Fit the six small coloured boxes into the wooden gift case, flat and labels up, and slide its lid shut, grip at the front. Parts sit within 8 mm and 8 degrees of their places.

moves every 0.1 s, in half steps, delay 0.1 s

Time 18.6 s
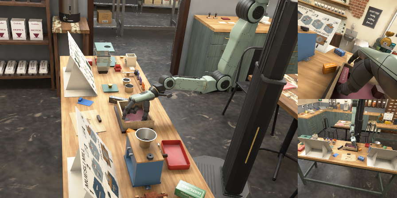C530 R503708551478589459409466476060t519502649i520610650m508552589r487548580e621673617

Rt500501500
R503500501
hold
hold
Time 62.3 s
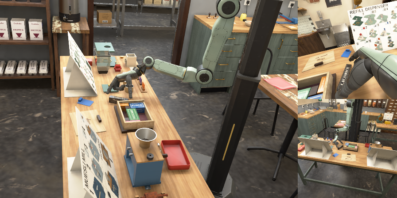C530 R479708612487571431402501519082t519487647i519625648m508552589r487548580e601674635

R501524497
R500516500t500501500i500495500
Rt499507502i500495502m500500499r500500499
Rt499513503i500488503m500500497r500500497
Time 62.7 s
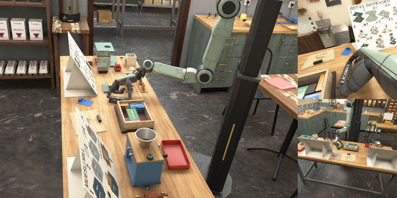C530 R479713610487571431402500519074t520492648i520619649m508552589r487548580e602674635

Rt499520503i500483503m500500496r500500496
Rt499519502m500500496
Rm500500496r500500497
R500498500m500500496r500500497
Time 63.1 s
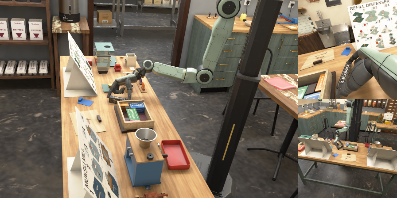C530 R479713610487571431402500519073t520493649i520618650m508552586r487548576e602674635

R500478500m500500496r500500497
R502454499m500500496r500501497
R502434495498508501500t501517503m500500496r500501497
R504430489498518501500
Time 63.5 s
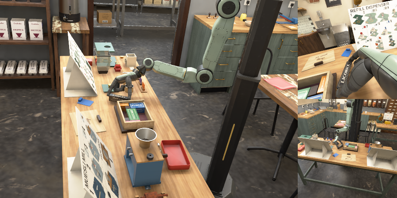C530 R479709610487571431402500519072t519493648i519618650m508552581r487549573e602674635

R510438479498526501500m500501497r500501497
R513452473497530499500
R511466472498526501500
R509476473498522501500m500501499r500501498
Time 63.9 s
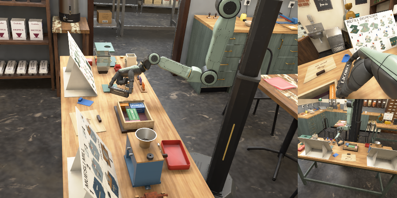C530 R480695606474570433407501537073t519493649i519618650m508553577r487550569e609675634

R511482468498524501500
R515484463498526501500
R515482459498526501500
R515484454500528500500
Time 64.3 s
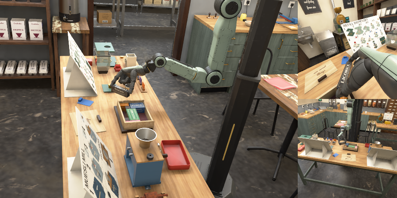C530 R482691600461569439416500554074t519493649i519618650m508554576r487551567e614675634

R516488452500530500500
R517488449500532500500
R518490446500534500500
R518494442500536500500
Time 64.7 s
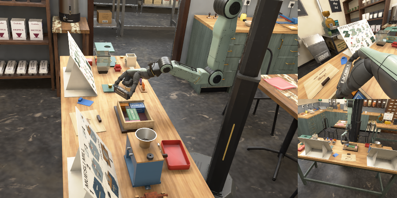C530 R485687590448569449430500571074t519493649i519618650m508554576r487551567e613675635

R516500443501536497500
R515506445500534496500
R512512453501532497500
R510516466501526497500
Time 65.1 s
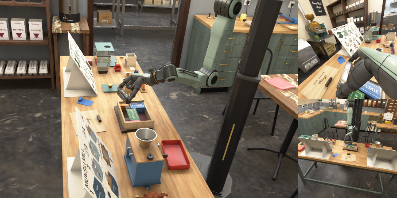C530 R489687578437569465452500588074t519493649i519618650m508554576r487551567e604675628

R506520477500522496500
R505526484500520496500
R504532489501516497500
R502534495501508497500
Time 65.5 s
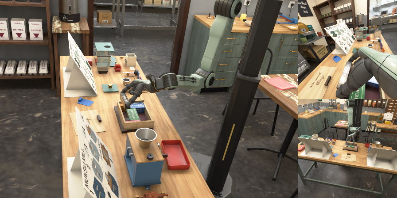C530 R491691573432570478469500595074t519493649i519618650m508554576r487551567e598673619

R501528497501502497500
R500516500
R500506500
hold
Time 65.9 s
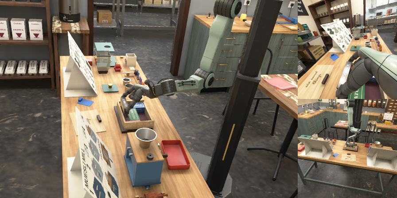C530 R491697572432571481473500596074t519493649i519618650m508554576r487551567e597673618

hold
hold
R502504504498502501500
R504510504497502504500
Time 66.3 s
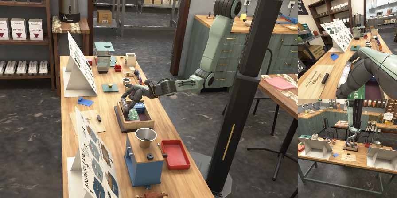C530 R491698572432571481473500596074t519493649i519618650m508554576r487551567e597673618

R501514502
R498516501
R497516499
R497516499
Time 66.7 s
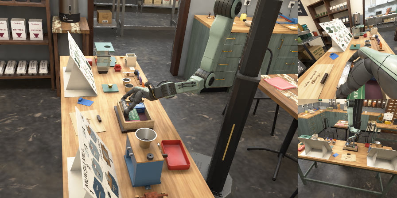C530 R491700572431569480473501596074t519493649i519618650m508554576r487551567e598673619

R500516500
R500518500
R502524499
R500524500t501513502i501488502
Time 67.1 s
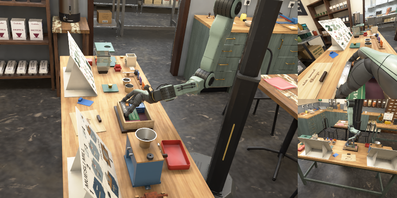C530 R491705572431569480473501596074t519493649i519618650m508554576r487551567e598673619

R501516502t500504501i500496501
R501506502t500499500i500501500
hold
hold
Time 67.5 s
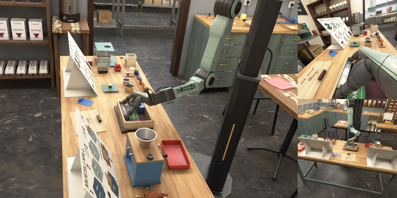C530 R491708572431569480473501596076t519492649i519619650m508554576r487551567e598673619

Rt500499500i500501500
Rt500497499i500504499m500499503r500499502
Rm500499505r500498504
Rm500500507r500497507
R500496500m500500507r500498507
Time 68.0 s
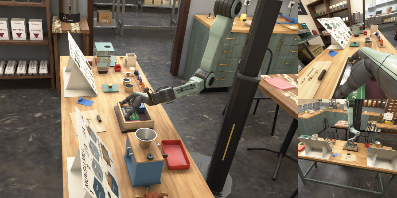C530 R491708572431570480473501596079t519490648i519622649m508553578r487550569e598673619

R498476501500498500500t501500500m500500507r500499507
R496454502500494500500m500499506r500500505
R490432507501482502500r500500504
R481414512502472504500m500500502
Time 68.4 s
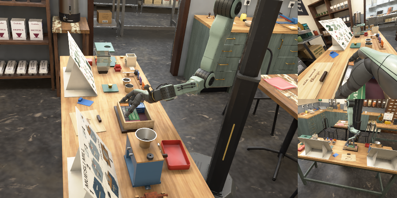C530 R490703572431570479471501596079t519489648i519623649m508553587r487548578e598673619

R474408515502468504500m500500501
R470412517500466504500
R471422514501470506500
R475434513502476504500
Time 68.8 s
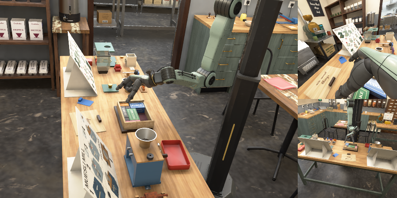C530 R485684575437569464450499586079t520489648i519623649m508552589r487548580e601674624

R480452510502482504500
R484466508499486503500
R486468507499488503500
R486466507501486502500
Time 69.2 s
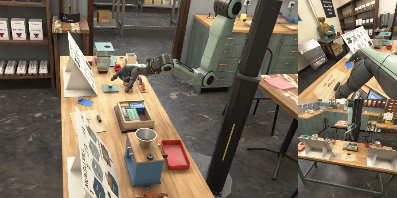C530 R481672576442568455437497578079t520489648i519623649m508552589r487548580e599674625

R486466507501486502500
R487470506501490502500
R493482504501494502500
hold
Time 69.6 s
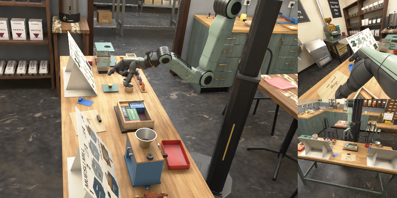C530 R478665578445567450430496571079t520489648i519623649m508552589r487548580e597674625

hold
hold
Rt500498500i501503499m500500501
Rt500491497i502512495m499502512r500501507
Rt498481491i504521489m497531538r498513533
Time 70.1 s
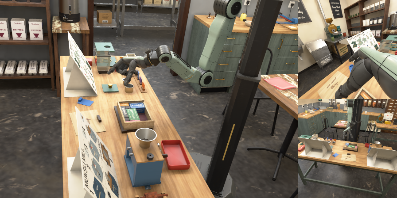C530 R478664578446567450429495571081t520488648i520623649m508552590r487548580e597674625

Rt500474484i506527482m497578543r496557554
Rt501476482i506523482m498595524r497597538
Rt498485486i504512488m500569502r499595509
Rt500493492i502507493m501530493
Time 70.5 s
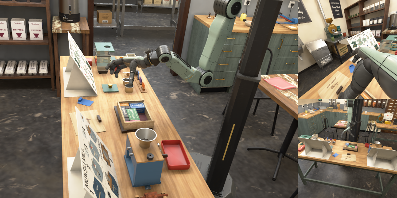C530 R478664578446567450429495571115t520464634i525649633m505619637r483597635e597674625

Rt500498496i501503496m500513494
Rt501499499r500505496
B503500498
B510500491
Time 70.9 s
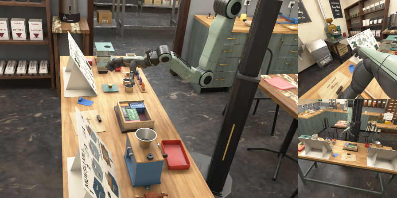C530 R478664578445567450430495571115t519456626i527655626m505655627r483655623e597674625

B521500482
B532500476
R492504506 B541500472
B548499464
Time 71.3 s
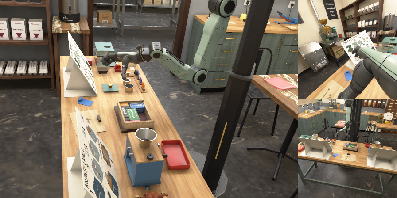C530 R464664595441567455436495576115t519456626i528655626m505656627r483656622e589674630

B554499457
B556499454
B556499452
B555499451
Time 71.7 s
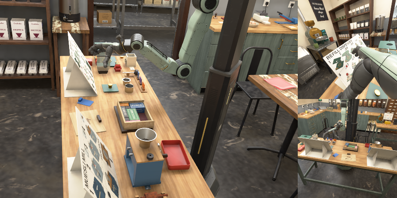C530 R439665629436567464447496585115t519456626i528655626m505656627r483656622e568674645

B552499454
R503498501 B545500459
B537500466
B527500472
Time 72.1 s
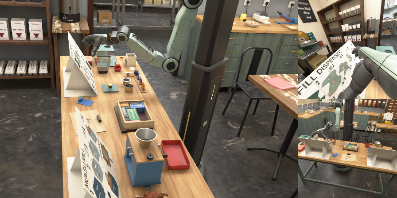C530 R421665663432567472459496591115t519456626i528656626m505656627r483656622e551674663

R504498496 B517501482
R504498494
hold
hold
